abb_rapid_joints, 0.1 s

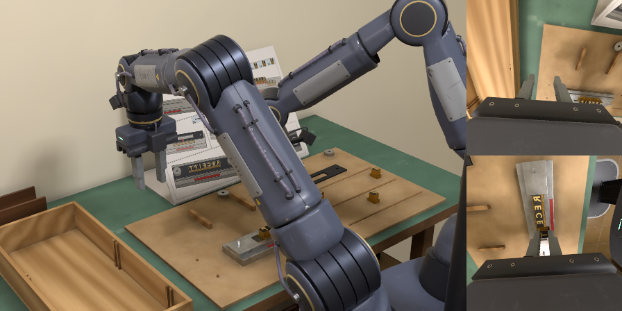R joints -45 41 -12 98 -11 54 133, 403 33 86, 0 0 -100, -100 0 0, 15. L joints -9 35 -7 72 -16 75 11, 552 221 162, -1 0 -100, 4 -100 0, 38. Torso joints 500. Base. Camera -537 820 803, 73 -53 -43, -60 -80 -2
T_ROB_R: MoveAbsJ [-45.4,41.4,-11.6,97.7,-10.7,54.1,132.9], vmax, fine, tool0;
T_ROB_R: g_MoveTo 15.1;
T_ROB_L: MoveAbsJ [-9.3,35.5,-6.7,72.2,-16.5,74.8,10.9], vmax, fine, tool0;
T_ROB_L: g_MoveTo 38.1;
Set_torso [499.9];
Set_base [0.0,0.0,0.0];

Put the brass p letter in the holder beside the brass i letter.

T_ROB_R: MoveAbsJ [-47.0,45.3,-10.9,92.6,-9.6,55.6,134.6], vmax, fine, tool0;
T_ROB_R: g_MoveTo 8.1;
T_ROB_L: MoveAbsJ [-8.1,37.9,-10.0,64.5,-14.3,78.2,20.5], vmax, fine, tool0;
Set_base [-0.1,0.1,0.0];
